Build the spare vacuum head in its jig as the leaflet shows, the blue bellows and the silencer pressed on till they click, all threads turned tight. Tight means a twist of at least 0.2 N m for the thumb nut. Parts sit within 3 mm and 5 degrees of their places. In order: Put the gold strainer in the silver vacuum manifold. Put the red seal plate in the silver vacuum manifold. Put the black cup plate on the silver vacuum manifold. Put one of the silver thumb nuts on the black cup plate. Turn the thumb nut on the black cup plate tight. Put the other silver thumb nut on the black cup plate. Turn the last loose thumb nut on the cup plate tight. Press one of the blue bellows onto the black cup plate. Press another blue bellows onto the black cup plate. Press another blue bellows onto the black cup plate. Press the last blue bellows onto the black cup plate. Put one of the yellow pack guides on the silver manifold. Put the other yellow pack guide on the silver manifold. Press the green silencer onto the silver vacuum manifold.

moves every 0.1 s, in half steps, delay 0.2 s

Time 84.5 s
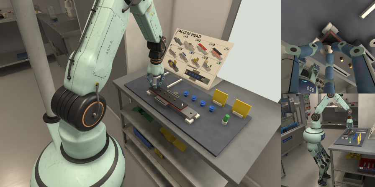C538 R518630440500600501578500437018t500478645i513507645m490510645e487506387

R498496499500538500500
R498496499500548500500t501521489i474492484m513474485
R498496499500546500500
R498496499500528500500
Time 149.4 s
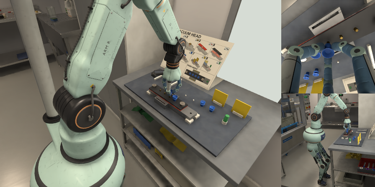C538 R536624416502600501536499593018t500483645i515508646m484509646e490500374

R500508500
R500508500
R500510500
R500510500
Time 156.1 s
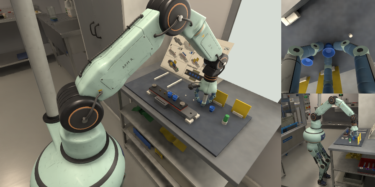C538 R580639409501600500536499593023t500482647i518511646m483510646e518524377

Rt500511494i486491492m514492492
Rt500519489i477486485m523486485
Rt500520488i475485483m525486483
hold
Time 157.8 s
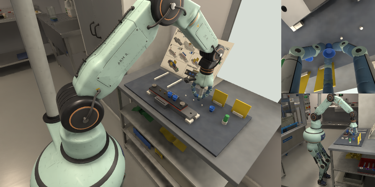C538 R574630411501600500536499593018t500485645i516509646m484509646e511515376

R407468526
R407474526
R407484526502500501500
R410494525
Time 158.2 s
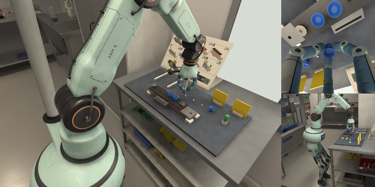C538 R555621416501600501536498593018t500485645i516509646m484509646e497504374

R427512519
R451524514
R475530507
R489528503
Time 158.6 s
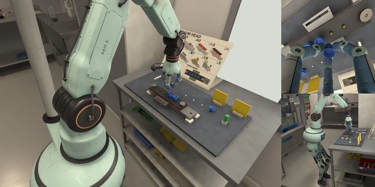C538 R534619422502600502536497593018t500485645i516509646m484509646e488499374

hold
R500504500
hold
Rt500518490i475486483
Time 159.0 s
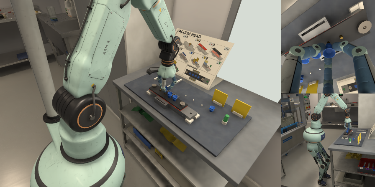C538 R530624423501600502536498593018t500485645i516509646m484509646e489500376

hold
R500504500499500497500
R498508499
R498510499
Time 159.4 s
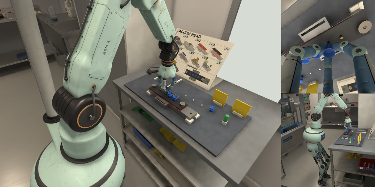C538 R531624423501600502536498593018t500485645i516510646m484509646e489500376

R500510500
R500510500
R500508500
hold
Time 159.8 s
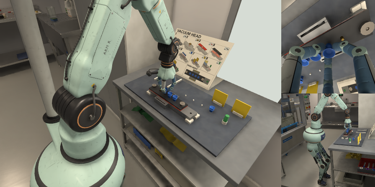C538 R531627423502600502536498593018t500485645i515510645m484509646e489501377

hold
hold
R500508500
R500514500
R500514500m526487483
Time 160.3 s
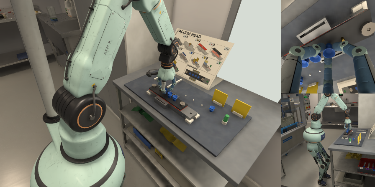C538 R531627423502600502536497593018t500485645i515510645m484509646e490502377

R500516500
R500518500
R500518500
Rt500519490i477486485m524486485
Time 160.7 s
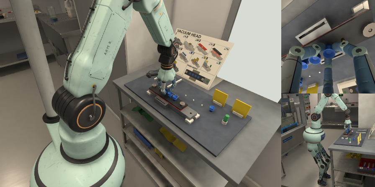C538 R531629423502600502536497593018t500485645i515510645m484509645e490502378

hold
R500508500
R500502500
R500498500
R500494500
hold
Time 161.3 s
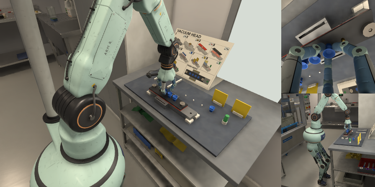C538 R531629423502600502536497593018t500485645i515510645m484509645e490502378

hold
Rt500515492i482489489m519489488
Rt500505498i493496497m507496497
Rt500499500i501500500m499500500
Rt500497500i503502500m497502500
Rt500496500i503502500m496502500
hold
